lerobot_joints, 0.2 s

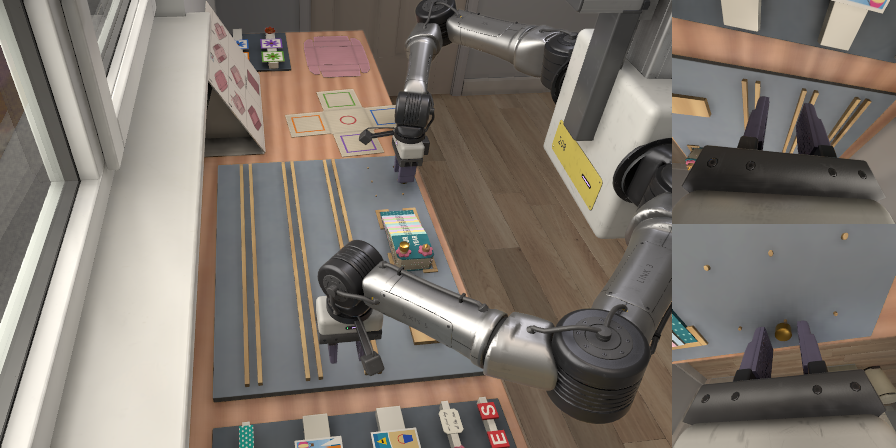R joints 82 60 -103 133 -107 79 72, 361 -243 42, 0 0 -100, 6 -100 0, 32. L joints 91 52 -97 95 90 -83 -45, 553 318 115, 0 0 -100, 100 5 0, 35. Torso joints 308. Base. Camera 638 891 894, -8 -74 -66, -100 8 3
{"right_j1.pos": 81.6, "right_j2.pos": 59.7, "right_j3.pos": -102.7, "right_j4.pos": 133.1, "right_j5.pos": -107.1, "right_j6.pos": 78.5, "right_j7.pos": 72.2, "right_grip.pos": 34, "left_j1.pos": 90.7, "left_j2.pos": 52.4, "left_j3.pos": -97.2, "left_j4.pos": 94.7, "left_j5.pos": 89.9, "left_j6.pos": -83.4, "left_j7.pos": -44.9, "left_grip.pos": 37, "t1.pos": 308.5, "forward.pos": 0.0, "left.pos": 0.0, "turn_left.pos": 0.0}

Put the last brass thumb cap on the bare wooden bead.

{"right_j1.pos": 80.0, "right_j2.pos": 59.4, "right_j3.pos": -103.3, "right_j4.pos": 132.2, "right_j5.pos": -109.0, "right_j6.pos": 77.5, "right_j7.pos": 72.2, "right_grip.pos": 34, "left_j1.pos": 90.7, "left_j2.pos": 52.4, "left_j3.pos": -97.2, "left_j4.pos": 94.7, "left_j5.pos": 89.9, "left_j6.pos": -83.4, "left_j7.pos": -44.9, "left_grip.pos": 37, "t1.pos": 308.5, "forward.pos": 0.0, "left.pos": 0.0, "turn_left.pos": 0.0}
